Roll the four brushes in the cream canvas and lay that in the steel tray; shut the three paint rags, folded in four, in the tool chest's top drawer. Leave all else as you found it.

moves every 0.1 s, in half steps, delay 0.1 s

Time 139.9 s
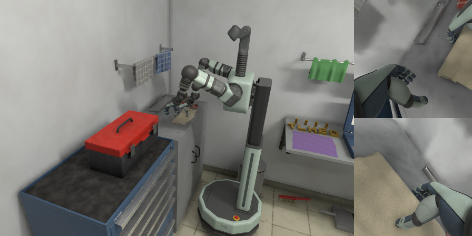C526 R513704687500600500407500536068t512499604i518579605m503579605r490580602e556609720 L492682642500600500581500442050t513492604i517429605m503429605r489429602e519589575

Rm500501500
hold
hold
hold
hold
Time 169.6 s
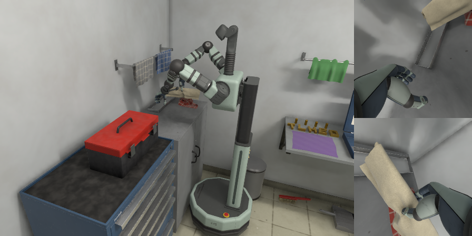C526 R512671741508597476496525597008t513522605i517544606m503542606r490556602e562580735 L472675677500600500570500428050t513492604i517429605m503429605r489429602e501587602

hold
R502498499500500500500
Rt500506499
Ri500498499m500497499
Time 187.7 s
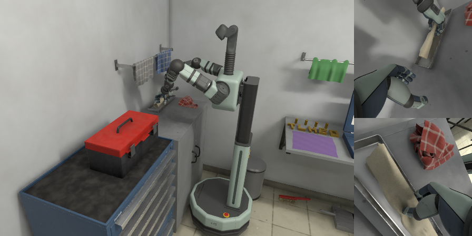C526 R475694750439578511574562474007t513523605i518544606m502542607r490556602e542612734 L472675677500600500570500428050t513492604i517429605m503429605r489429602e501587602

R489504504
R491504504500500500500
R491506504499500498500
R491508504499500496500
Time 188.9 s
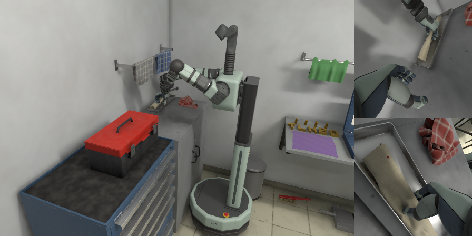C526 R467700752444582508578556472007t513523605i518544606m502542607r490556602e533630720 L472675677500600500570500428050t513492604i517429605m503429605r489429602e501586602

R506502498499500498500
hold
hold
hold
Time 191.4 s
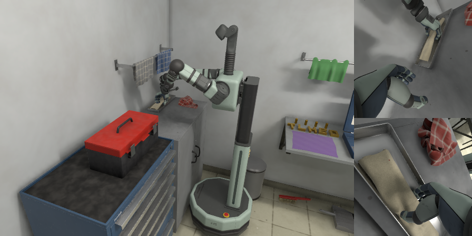C526 R469700752445583508579555472036t512515604i517564604m503564606r490564602e533630719 L472675677500600500570500428050t513492604i517429605m503429605r489429602e501587602

hold
hold
hold
R507494497i500504501
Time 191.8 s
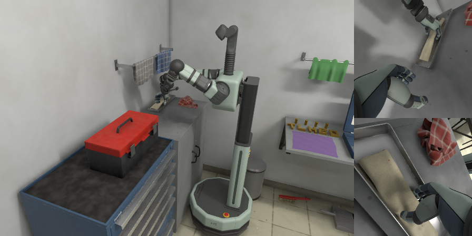C526 R469700752445583508579555472037t512515604i518565605m503564606r490564602e533630720 L472675677500600500570500428050t513492604i517429605m503429605r489429602e501587602

R510488498501500502500
R512478497501500504500i500502501
R515470494502502506500i500498500
R520464492502502506500i500496500
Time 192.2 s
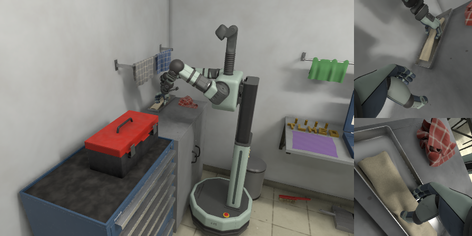C526 R470697752444582508578556472038t512515604i518568606m503564606r490564602e533624722 L472675677500600500570500428050t513492604i517429605m503429605r489429602e501587602

R527464492502500506500i500496499
R534462489502500506500
R541458484502500506500
R545454482503500507500
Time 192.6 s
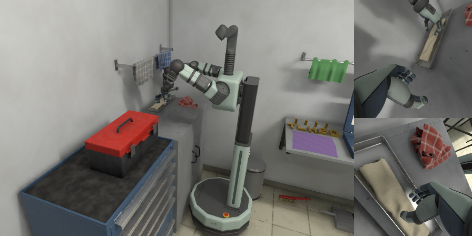C526 R474690750441580510576559473036t512515604i518564605m503564605r490564602e538615730 L472675677500600500570500428050t513492604i517429605m503429605r489429602e501587602

R542454481503500507500
R535464484502500506500
R525474486
R513486490
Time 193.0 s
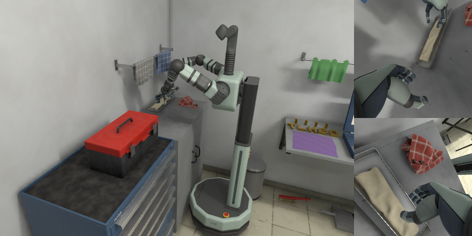C526 R482681747436576512572564474036t512515604i518564605m503564605r490564602e552605744 L473675677500600500570500428050t513492604i517429605m503429605r489429602e501587602

R505496496500500500500
hold
hold
hold
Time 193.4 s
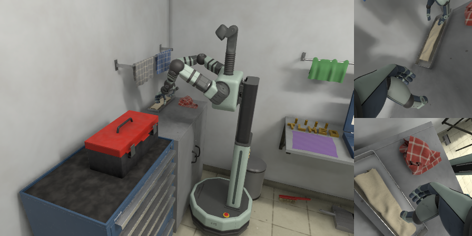C526 R483680746436576512572564474036t512515604i518564605m503564605r490564602e552605744 L472675677500600500570500428050t513492604i517429605m503429605r489429602e501587602

hold
hold
R499500498
hold
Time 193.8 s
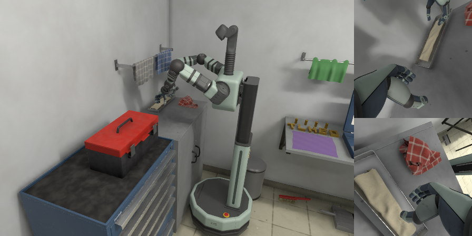C526 R483680746436576512572564474036t512515604i518564605m503564605r490564602e552605744 L472675677500600500570500428050t513492604i517429605m503429605r489429602e501587602

R501498497
hold
hold
hold
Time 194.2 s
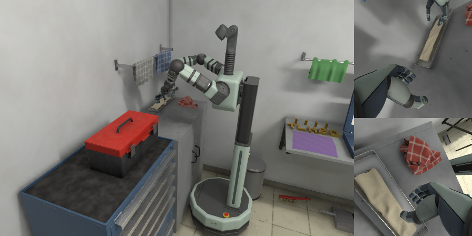C526 R483680747436576512572564474036t512515604i518564605m503564605r490564602e552605744 L472675677500600500570500428050t513492604i517429605m503429605r489429602e501587602

hold
hold
E503500
E520499
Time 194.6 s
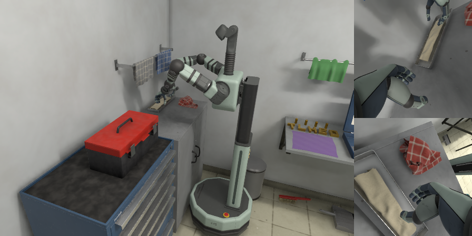C526 R483680746436576512572564474036t512515604i518564605m503564605r490564602e552605744 L472675677500600500570500428050t513492604i517429605m503429605r489429602e501587602

E549497
E584495
E612493
E627492
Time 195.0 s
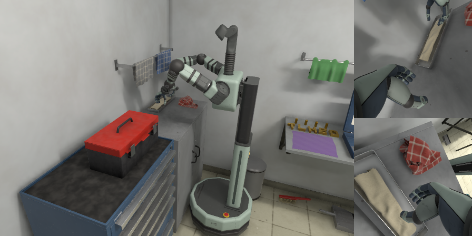C526 R483680746436576512572564474036t512515604i518564605m503564605r490564602e552605744 L472675677500600500570500428050t513492604i517429605m503429605r489429602e501587602

E626492
E609494
E579496
hold
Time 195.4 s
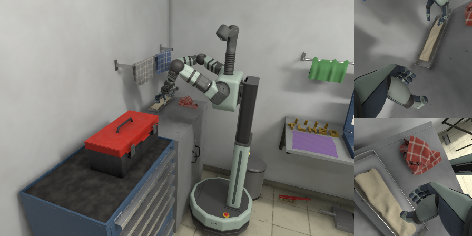C526 R483680746436576512572564474036t512515604i518564605m503564605r490564602e552605744 L472675677500600500570500428050t513492604i517429605m503429605r489429602e501587602

hold
hold
hold
hold
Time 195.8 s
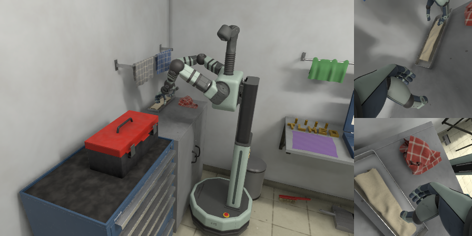C526 R483680746436576512572564474036t512515604i518564605m503564605r490564602e552605744 L472675677500600500570500428050t513492604i517429605m503429605r489429602e501587602

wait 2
B499501503
B497503512
B493506527
B489510542
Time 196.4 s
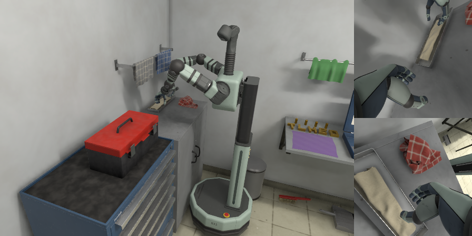C526 R482680745436576510573564475036t512515604i518564605m503564605r490564602e551605742 L472675675500600499571499429050t513492604i517429605m503429605r489429602e502587600

B485513554
B483515563
B481516570
B480517573
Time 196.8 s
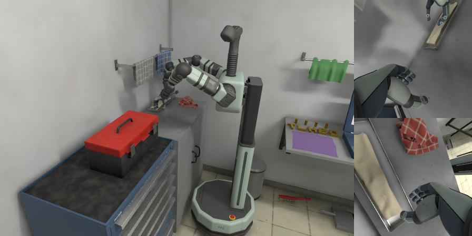C526 R470680718435576501575564487036t512515604i518564605m503564605r490564602e539605727 L472675648500600500581500441050t513492604i517429605m503429605r489429602e513586579

B480516571
B481515568
B483514561
B486512550
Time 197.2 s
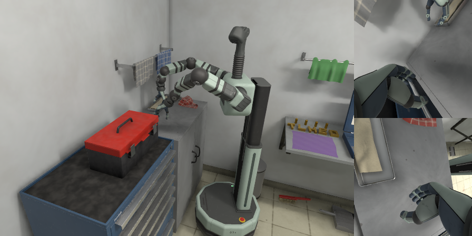C526 R462679675437576486576564505036t512515604i518564605m503564605r490564602e525605698 L479675607500600500592500462050t513492604i517429605m503429605r489429602e538587548

B490509538
B494505524
hold
hold
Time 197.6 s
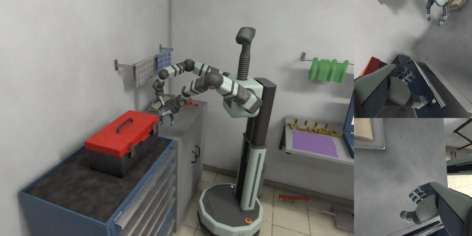C526 R461679656439576480576564513036t512515604i518564605m503564605r490564602e523605688 L486675590500600500596500471050t513492604i517429605m503429605r489429602e547587539

hold
hold
hold
hold
